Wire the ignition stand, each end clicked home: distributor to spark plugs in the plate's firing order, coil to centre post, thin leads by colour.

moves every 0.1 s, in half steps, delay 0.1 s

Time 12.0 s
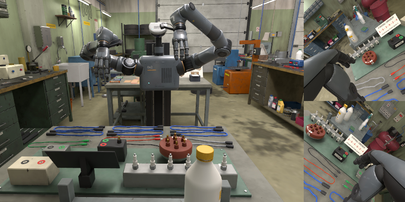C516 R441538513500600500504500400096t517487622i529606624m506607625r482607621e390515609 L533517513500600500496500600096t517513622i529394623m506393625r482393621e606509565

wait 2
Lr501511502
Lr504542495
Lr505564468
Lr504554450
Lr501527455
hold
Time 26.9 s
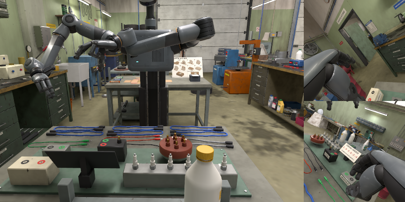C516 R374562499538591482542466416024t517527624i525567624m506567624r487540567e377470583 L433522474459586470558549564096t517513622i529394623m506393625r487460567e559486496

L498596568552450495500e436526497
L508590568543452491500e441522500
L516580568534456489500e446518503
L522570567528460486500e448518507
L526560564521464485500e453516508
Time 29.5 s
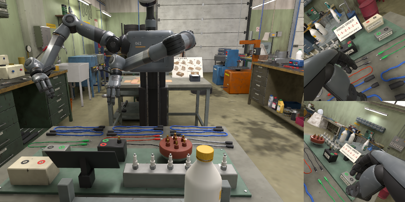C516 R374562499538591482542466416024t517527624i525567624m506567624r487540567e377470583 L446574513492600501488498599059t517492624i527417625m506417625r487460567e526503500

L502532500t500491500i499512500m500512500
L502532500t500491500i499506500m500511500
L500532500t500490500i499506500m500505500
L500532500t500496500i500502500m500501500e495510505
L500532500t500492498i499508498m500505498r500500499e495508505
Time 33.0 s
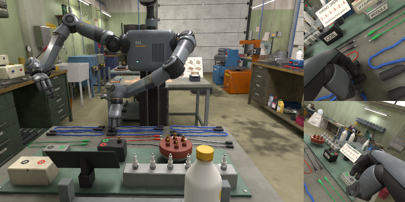C516 R374562499538591482542466416024t517527624i525567624m506567624r487540567e377470583 L445613509491600502489497599021t515473623i525435625m506436624r487460567e527531509

L503500493t503496500
L502502489
L501504487
L501506494t499501500
L500508498m500498501
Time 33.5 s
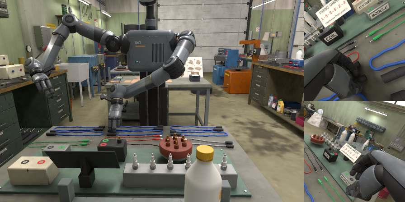C516 R374562499538591482542466416024t517527624i525567624m506567624r487540567e377470582 L445613507492600502489497599017t518469623i525435625m506437624r487460567e527531508

L500508500
Lm500496502
hold
L500504498m500496502
Lt500498500i500502500m500499502
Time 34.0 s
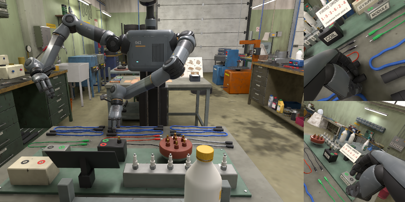C516 R374562499538591482542466416024t517527624i525567624m506567624r487540567e377470582 L445614507492600501489498599018t517471623i525435624m506438623r487460567e527531509

Lt500496500i500504500m500502501
Li500504500m500503501
Lt500496500i500505500m500503501
Lt500496500i500505500m500503501
Lt500501500i500501500m500503501
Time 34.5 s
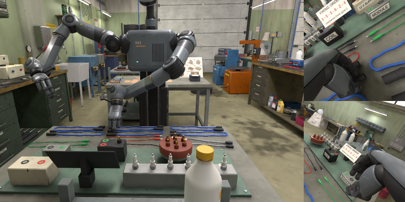C516 R374562499538591482542466416024t517527624i525567624m506567624r487540567e377470582 L445614506492600501489498599011t517468624i525439625m506441624r487460567e527531509

Li500499500m500504501
Lm500504501
Lm500504501
Lt501486496i499507498m500504498r500500499
Lt502472490i499514495m500509494r500500497
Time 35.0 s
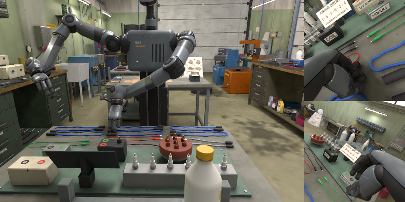C516 R374562499538591482542466416024t517527624i525567624m506567624r487540567e377470582 L445614506492600501489498599011t517470624i525439625m506445625r487460567e527531509

Lt504463483i498519492m500514491
Lr500500497
Lr500500497
Lr500500497
Lm500515492r500500497
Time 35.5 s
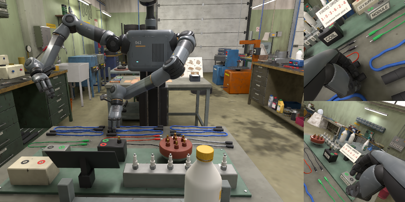C516 R374562499538591482542466416024t517527624i525567624m506567624r487540567e377470582 L445614506492600501489498599005t517465623i525441624m506445624r487460563e527531509

L500506502
Lm500516492r500499497
hold
hold
Lt505466484i498519493r500499498
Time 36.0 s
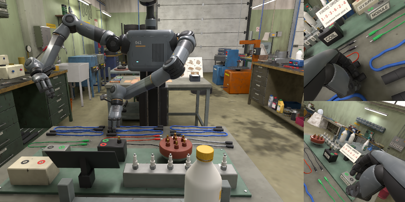C516 R374562499538591482542466416024t517527624i525567624m506567624r487540567e377470582 L445614506492600501489498599005t517465623i525441624m506445624r487459558e527531509

L500496502
L500480502
L500458500t504468486r500499499
L500446502t503475490i499516494m500513494
L500462502e504480489
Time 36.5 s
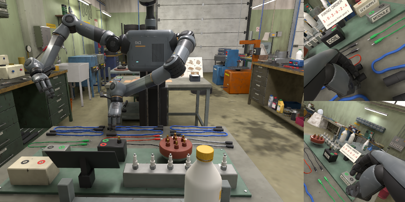C516 R374562499538591482542466416024t517527624i525567624m506567624r487540567e377470582 L445608506492600501489498599005t516464623i525440625m506445625r486458556e528530507

hold
hold
hold
hold
L504478491498506500500
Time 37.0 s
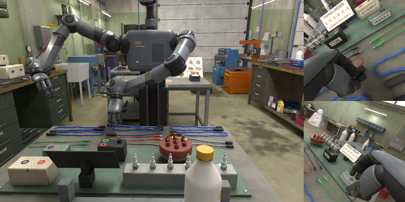C516 R374562499538591482542466416024t517527624i525567624m506567624r487540567e377470582 L445605507492600502489498599006t516465623i525441625m506445625r486457556e529527506

L508458478496512499500
L514454460492522500500
L520458447488530500500
L525460433485534499500e551444471
L529462422485536499500t504471488i499518493m500515492e560440473
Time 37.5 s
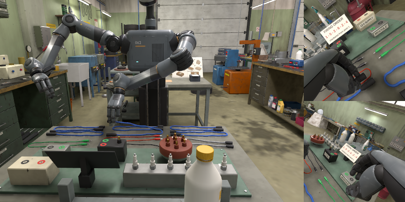C516 R374562499538591482542466416024t517527624i525567624m506567624r487540567e377470582 L449595497491600496508505600006t516465623i525441625m506445625r486457556e536520501

L531464412488534500500t504474490i499516494m500514493e567440478
L534466407488534502500e566444484
L535466405488534502500
L539468404488534500500
L544470407488534500500t503473489
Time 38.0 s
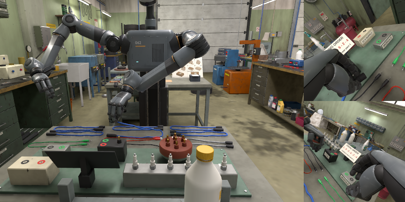C516 R374562499538591482542466416024t517527624i525567624m506567624r487540567e377470582 L457585472488598487539517591006t517465624i525441625m506445625r486457556e553504496

L548474414488534500500e562470505
L551476422487534499500t504470487i498518493m500515492e557470509
L553480430487534499500t504467484i498520492m500517490e555478509
L555482440487534497500t503473489i499517494m500514493e556490513
L558486447487534497500e556500515
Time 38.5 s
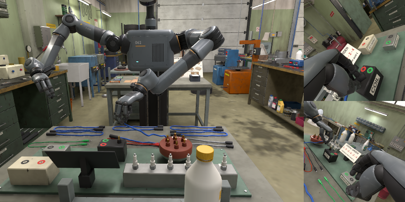C516 R374562499538591482542466416024t517527624i525567624m506567624r487540567e377470582 L470578450484597479565526571005t516465623i525441625m506445625r486457556e569496497

L560488455485534495500
L563490460484534493500t504470487i498519493m500516491
L563494468484534493500t504471488i499518493m500515492
L564496474482532493500t504470487i498519492m500516491
L565498480480530492500t504471488i499518493m500515492
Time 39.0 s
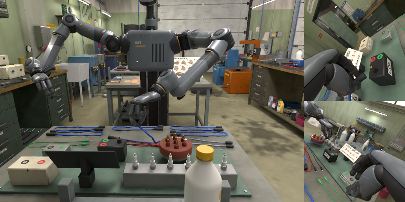C516 R374562499538591482542466416024t517527624i525567624m506567624r487540567e377470582 L487576439482594471586530542005t517465624i525441626m506445626r486457556e584498503

L566500484478528490500t504468486i498520492m500516491
L565502490478528490500t503473489i499517493m500514492
L566502494476528491500t504469487i498519493m500516491
L562504495474526493500t505466484i498521491m500517489
L558506496474524493500t505463482i498522490m500519488
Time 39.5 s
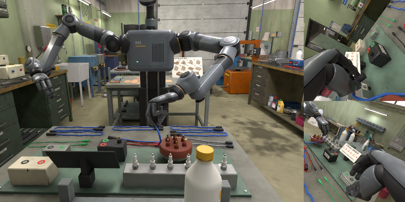C516 R374562499538591482542466416024t517527624i525567624m506567624r487540567e377470583 L505575436480588456595527512005t516465624i525441626m506445626r486457556e597507511

L554506497472522494500i498523490
L546506496470522494500
L540508498468522494500t504469486i498519492m500516491
L536506497469520496500t504472489i499517493m500514492
L532508495469518498500
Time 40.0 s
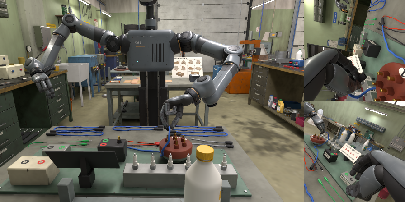C516 R374562499538591482542466416024t517527624i525567624m506567624r487540567e377470582 L518577434474574439596521484005t516465624i525441626m506446626r486457556e605518522

L527508494467518501500
L523508495467518501500
L523508493466518503500
L517508492466518505500
L514510491466516505500
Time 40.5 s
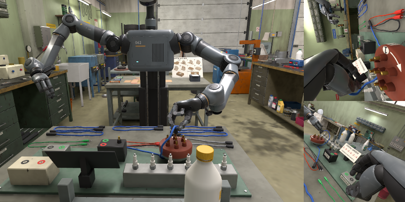C516 R374562499538591482542466416024t517527624i525567624m506567624r487540567e377470582 L525578432461553425592514462005t516465624i525442626m506445626r486457556e606530530

L510510490467516507500
L509512492467516509500
L506510491468516511500
L504510489470516512500
L497510486478512511500
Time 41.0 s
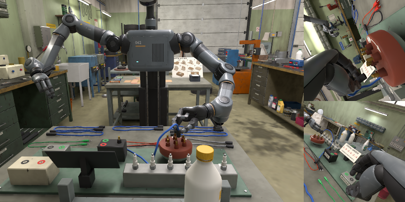C516 R374562499538591482542466416024t517527624i525567624m506567624r487540567e377470582 L527580430446525420583507445005t516465624i525442626m506446626r486457556e600541532

L493510485485508507500
hold
L499502496
hold
L500498500
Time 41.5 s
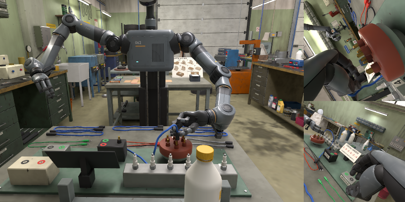C516 R374562499538591482542466416024t517527624i525567624m506567624r487540567e377470582 L526581428440516421580505440005t516465624i525442626m506446626r486457556e593545529

L500500500
L498504500496498503500
L498506502493498508500
L498508502491498508500
L498508502493498508500
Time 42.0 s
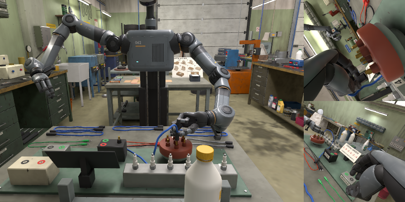C516 R374562499538591482542466416024t517527624i525567624m506567624r487540567e377470582 L526582428441511420580506441005t516465624i525442626m506445626r486457556e592546530

L498508502
L498510500498500502500
L500512500
L500512500
L500508500
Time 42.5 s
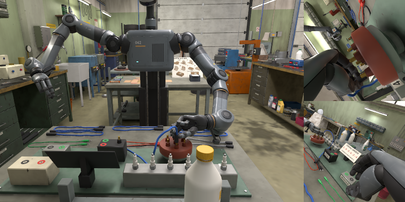C516 R374562499538591482542466416024t517527624i525567624m506567624r487540567e377470582 L525585428441508420581507441005t516465624i524442626m506445626r486457556e590549531

hold
Lt505468486i498519493m500516491
Lt505465484i498520492m500518490
L500504500t506462481i498522490m500519488
L500514500502500498500
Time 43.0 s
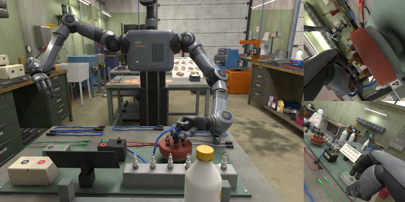C516 R374562499538591482542466416024t517527624i525567624m506567624r487540567e377470582 L525585428441507420581507441005t516465624i524442626m506446626r486457556e589549530

L502526500504500497500m500520488
L504532499
L504540499504498497500
L506536499
R501502494 L506534499
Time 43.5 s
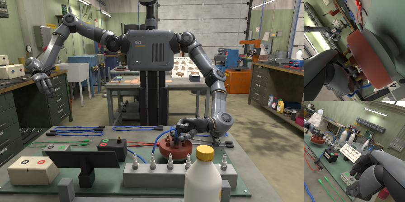C516 R374562500538591482542466416024t517527624i525567624m506567624r487540567e377470582 L525587428441508420581507441005t515465624i524442625m506445626r486457556e587550529

L505534497505500495500
hold
hold
L507534494506498501500
L509534492511498502500
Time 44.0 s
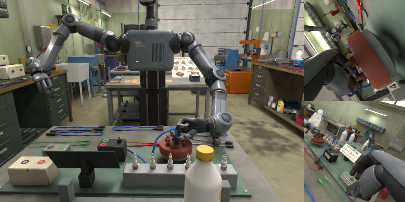C516 R374562500538591482542466416024t517527624i525567624m506567624r487540567e377470583 L525587428440509420580508441005t514465624i524442625m506445626r486457556e587549529

L506532491511498494500
L500532492507498484500
L499532496497498484500
L500534500492500489500
L503536504491500498500
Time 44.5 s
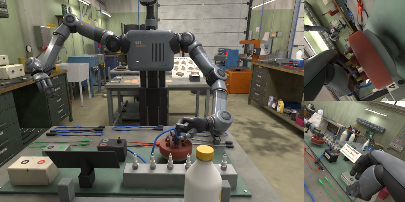C516 R374562500538591482542466416024t517527624i525567624m506567624r487540567e377470582 L525587428441511420581505441005t514465624i524442625m506445626r486457556e588549529

L507536505495500503500
R499502494 L511536502501500506500
L514534497508500507500
R503502493 L511534496508498498500
R504502491 L505532497504498489500
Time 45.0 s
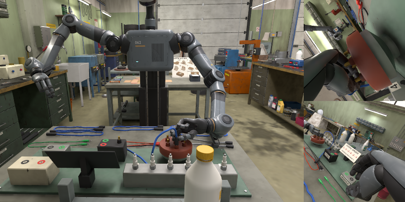C516 R373562500538591482542466416024t517527624i525567624m506567624r487540567e377470583 L525587429440506420580511441005t514465624i524442625m506445626r486457556e586550529

hold
L505534497502500491500
hold
hold
L505524497501498496500
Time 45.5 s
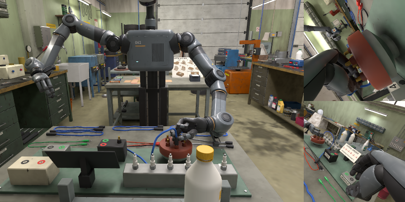C516 R374562500538591482542466416024t517527624i525567624m506567624r487540567e377470583 L525587429440509420580508441005t514465624i524442625m506445626r486457556e587550529

L503516495500498498500
L501506496498500498500
L501498496498500498500
L501496496
L499494496498500500500
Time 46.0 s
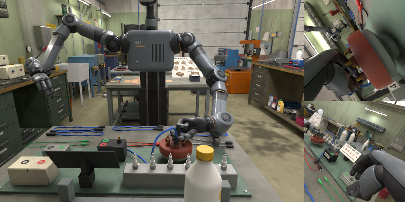C516 R374562499538591482542466416024t517527624i525567624m506567624r487540567e377470582 L525587428441509420581507441004t515465624i524442625m506445626r486457556e588550530

hold
L499494496
hold
R498500502
Lt506464483i498521492m500519489
L499500496t505473489i499515494m500512492r500501503
R500502500 L501506496500500498500t503492497i500501498m500499497r500503506
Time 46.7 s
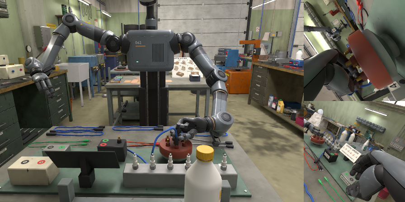C516 R374562499538591482542466416024t517527624i525567624m506567624r487540567e377470582 L525587428441508420580507441004t515465624i524442626m506445626r486457556e589550530

L501504496500500498500t502506500i501493499m500489500r500501506
L502498498498500500500t502509500i501492499m500489499r500501506
R501502496 L506494509t502510500i501493499m500490500r500500506
R502500498 L517488521t501506500i500496500m500496500
L530476537t500501500i500499500
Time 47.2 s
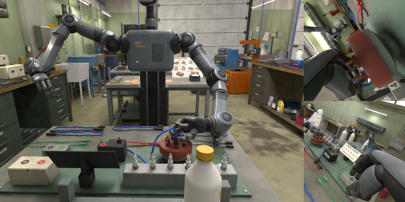C516 R374563498538591482542466416024t517527624i525567624m506567624r487540567e377470583 L526586429441508420580507441023t517473624i525433624m506433624r487460565e589550531

L537464550i500501500m500501500
L540460553
L537462550i500501500m500501500
L525478530
L508492511
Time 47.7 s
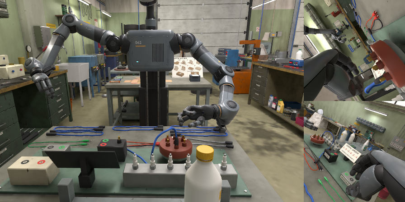C516 R374562499538591482542466416024t517527624i525567624m506567624r487540567e377470582 L536577442441508420581506441023t517473624i525433624m506434625r487460567e603546544

hold
hold
hold
hold
L504490520504496499500t500502500i500498500m500498500
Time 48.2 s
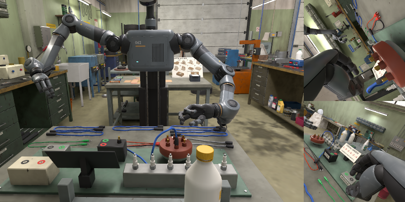C516 R374562499538591482542466416024t517527624i525567624m506567624r487540567e377470582 L536577442441508420580507441023t517473624i525434625m506434625r487460567e604545545

L502478538510490498500
L482478549518482496500
L455482550523478495500
L434488546526476497500
L420496539524476497500
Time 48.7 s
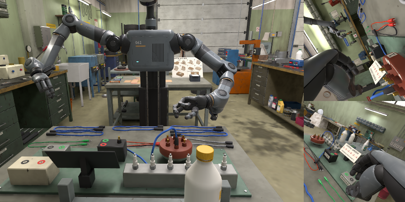C516 R374562499538591482542466416024t517527624i525567624m506567624r487540567e377470582 L530573452453522415588512454026t517475624i525432625m506432625r487460567e611542555

L415504534524476499500
R500500500 L415508532526476499500
L418512529526476499500
L422514527526478499500
L423518522526478499500
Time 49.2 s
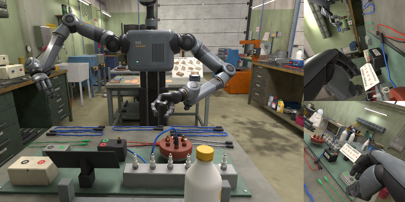C516 R374562499538591482542466416024t517527624i525567624m506567624r487540567e377470582 L508576461473543414596518479026t517475624i525432625m506432625r487460567e609544555

L424522520526476499500
L426524519528476498500e451528453
L428524519528478498500e442532457
L430524517528478498500
L432524516528478498500
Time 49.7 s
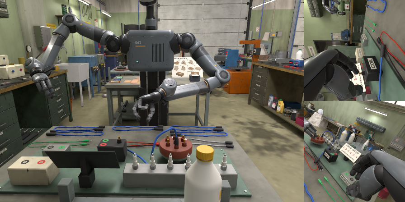C516 R374562499538591482542466416024t517527624i525567624m506567624r487540567e377470582 L489582467492564424598519506026t517475624i525432625m506432625r487460567e598551542

L437524513528480498500
L441526510529480500500
L449526509529478502500
L455522507527478503500
L462520504527480503500
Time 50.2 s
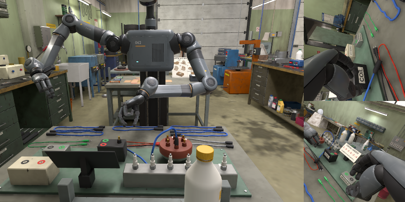C516 R374562499538591482542466416024t517527624i525567624m506567624r487540567e377470582 L473590470505582443594515530026t517475624i525432625m506432625r487460567e578559535

L466520503529480504500
L472520502529480504500
L476520501527480504500
L482520500528480506500
L484518499528480508500
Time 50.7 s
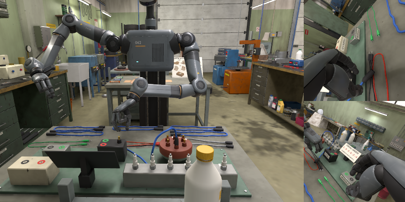C516 R374562499538591482542466416024t517527624i525567624m506567624r487540567e377470582 L465596472511594469586507550026t517475624i525432625m506432625r487460567e563562533

L489518498528480508500
L493520497526482509500
L495522497520486508500e491498496
L498520498511492506500e500494492
L500512498505496503500e503496493
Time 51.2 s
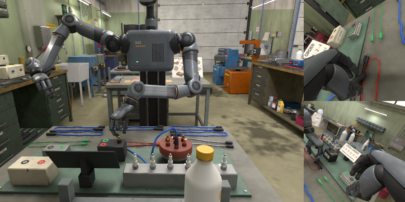C516 R374562499538591482542466416024t517527624i525567624m506567624r487540567e377470582 L463602472507599492577500564026t517475624i525432625m506432625r487460567e556563533

hold
hold
hold
L485514468497502496500e489478466
L472528443495502495500e469466449
L480532453495500497500
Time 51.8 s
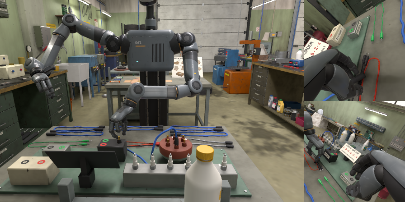C516 R374562499538591482542466416024t517527624i525567624m506567624r487540567e377470582 L461604470507600493576499565026t517475624i525432625m506432625r487460567e556561530

L494534481
L502524498
L502512502
L502506502
hold
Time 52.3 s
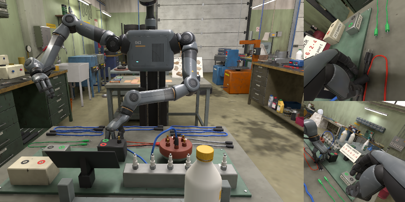C516 R374562499538591482542466416024t517527624i525567624m506567624r487540567e377470582 L459611463508599491576499565026t517475624i525432625m506432625r487460567e551558527

hold
hold
L502500502t500496500i500502500m500503500
L505500503t500494500i500505500m500505500
L505500503
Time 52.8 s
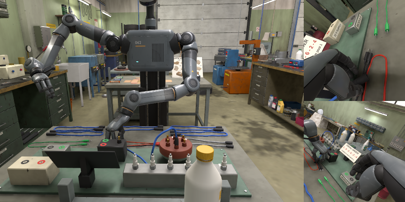C516 R374562499538591482542466416024t517527624i525567624m506567624r487540567e377470582 L459612464508599491576500565026t517474624i525432625m506433625r487460567e552559527

Lt500495500i500505500m500505500
Lt500496500i500505500m500505500
Lt500501500i500505500m500505500
Lt500501500i500505500m500500499
Lt500492498i500503499m500503498
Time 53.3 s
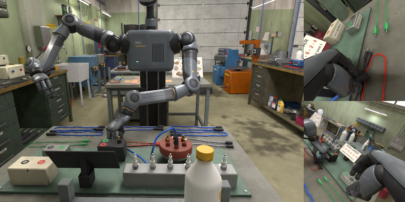C516 R374562499538591482542466416024t517527624i525567624m506567624r487540567e377470582 L460612464508599491576500565013t517469624i525439625m506439625r487460567e552559527

Lt502477492i499507497m500508496r500500497
Lt504465485i499513494m500515493
L500488502t505465483i499517493m500516492r500500497
L500474502t505468485m500517492r500500497
L500458500i499518493r500500497
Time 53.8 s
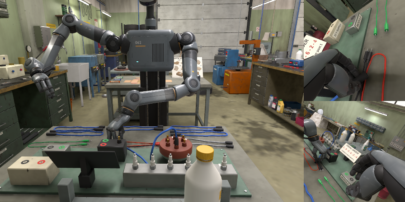C516 R374562499538591482542466416024t517527624i525567624m506567624r487540567e377470582 L460611464508599491576500565008t516464623i525440624m506441624r487459564e552559527

L500448500r500500497
L500462500r500500497
hold
Lr500499497
hold
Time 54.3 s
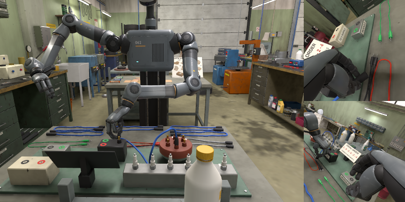C516 R374562499538591482542466416024t517527624i525567624m506567624r487540567e377470582 L460602464508599491576500565007t516465623i525441624m506442624r487459560e553557525

L500494500500500498500
L502476500495502495500r500499499
L504458497492502491500
L507450496484502483500
L509448494477502476500
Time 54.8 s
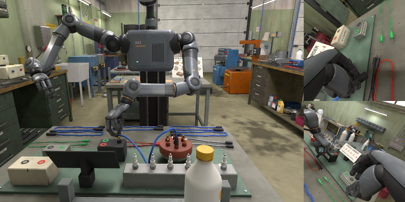C516 R374562499538591482542466416024t517527624i525567624m506567624r487540567e377470582 L460597464511599488577499564007t517465623i525441624m506442624r487458557e553556524

L511446492474504475500
L512442489474504475500
L519438486472504473500e502470469
L523432483472506475500
L526430478473508477500
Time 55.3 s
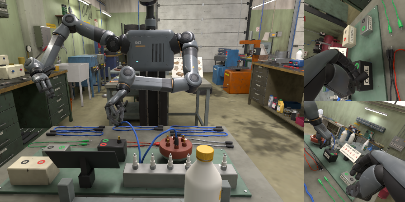C516 R374562499538591482542466416024t517527624i525567624m506567624r487540567e377470582 L464581460532588465578496562007t516465623i525441624m506442624r487458557e552550517

L529430473471508477500
L528438468471508477500
L528448459471508479500
L527462452469510480500
L527476443470512482500
